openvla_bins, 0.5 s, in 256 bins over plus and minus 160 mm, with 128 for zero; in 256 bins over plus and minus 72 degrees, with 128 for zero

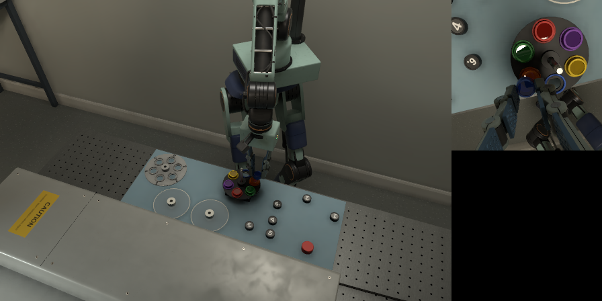R 96 58 1125, 3 69 72, -94 -24 26, 24. Camera 941, -2 -68 -73

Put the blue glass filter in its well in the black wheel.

106 118 147 128 128 128 25
